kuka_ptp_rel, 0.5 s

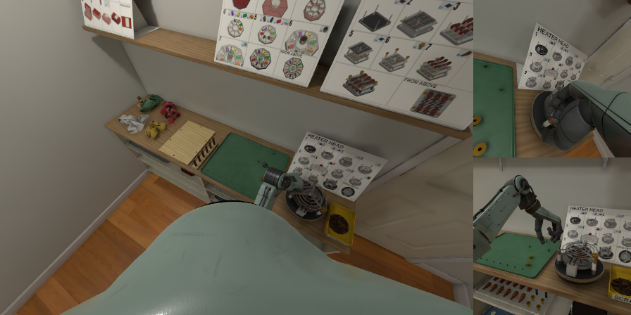R joints 33 -4 121 -24 -88 36, 407 -296 1036, -1 -1 -100, 26 -97 1, 32, tips 20 31 148, 31 82 150, 8 82 150, -14 48 80. Torso joints 839. Base. Camera 101 -7 1807, 56 -5 -83, -10 -100 0

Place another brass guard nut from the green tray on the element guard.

PTP_REL {A1 -5.29, A2 -4.59, A3 -10.03, A4 11.35, A5 20.14, A6 -16.90}
GRIP(32.0)
